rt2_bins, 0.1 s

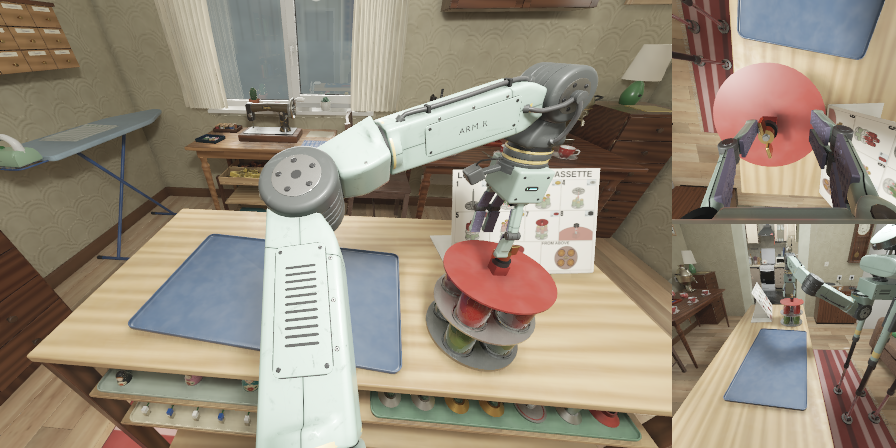R 664 -257 260, 0 0 -100, 100 6 0, 66. Base. Camera 244 7 564, 82 6 -57, 7 -100 0

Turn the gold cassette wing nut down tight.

0 135 129 128 128 129 132 116 128 128 128
